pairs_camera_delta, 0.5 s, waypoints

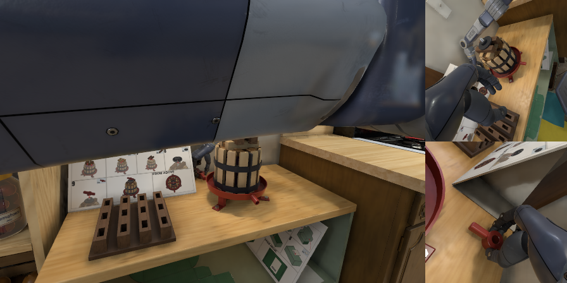R -56 145 932, -3 97 23, -91 7 -41, 27, tips 15 24 124, 24 66 125, 6 65 125, -10 40 63, -21 40 57. L -18 -54 399, -4 97 23, -39 20 -90, 32, tips 15 -24 124, 24 -70 125, 6 -70 125, -10 -40 66, -21 -39 59. Base. Camera 383, 4 -97 -23

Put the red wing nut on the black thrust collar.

R: position x=+17 y=-88 z=-38 rotation rx=+0.3 ry=+0.3 rz=+0.5 grip=-15 thumb thumb_x=+2 thumb_y=+25 thumb_z=-8 index index_x=-2 index_y=-15 index_z=-4 middle middle_x=+0 middle_y=-13 middle_z=-5 ring ring_x=+0 ring_y=+0 ring_z=-5 little little_x=+0 little_y=+1 little_z=-4 | L: position x=+1 y=+0 z=+0 grip=-1 thumb thumb_x=+0 thumb_y=+0 thumb_z=+0 index index_x=+0 index_y=+1 index_z=+0 middle middle_x=+0 middle_y=+0 middle_z=+0 ring ring_x=+0 ring_y=+0 ring_z=-1 little little_x=+0 little_y=+0 little_z=+0 | base forward=+0 left=+0 turn_left=+0.0
